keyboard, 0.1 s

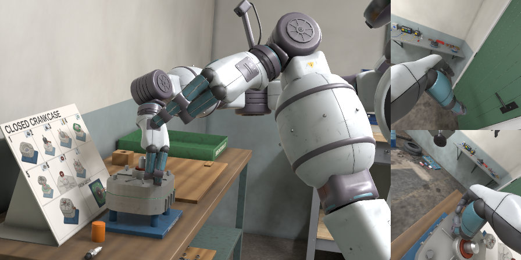R -71 398 1474, 0 100 -1, 6 -1 -100, 2, tips 25 42 134, 27 74 136, 9 54 92. L -34 149 997, -78 61 14, 14 -4 99, 68, tips 21 2 153, 21 -118 155, 9 -54 93. Base. Camera 1380, 1 17 99, 100 -7 0

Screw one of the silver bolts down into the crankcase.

R> w1 x1 index 0 -1 0 L> x1
